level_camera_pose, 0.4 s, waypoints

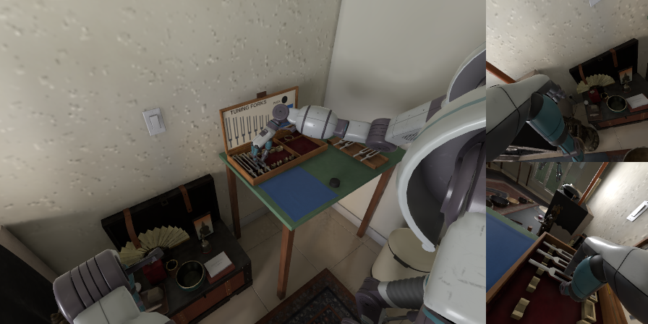R 49 714 934, -11 99 -7, -86 -13 -49, 6, tips 22 40 153, 24 76 154, 9 56 79. L -323 587 263, 0 100 0, 73 0 -68, 119, tips 21 13 152, 30 -130 154, 6 -130 154. Base. Camera 748, -3 61 79, 100 5 0
R512678484489599493414487451006t500500500i500500500m500500500 L419647316500600500573500432119t500500500i500500500m500500500 B500500500

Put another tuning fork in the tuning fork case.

R512679484489599493414487451006t500499500i500501500m500499501
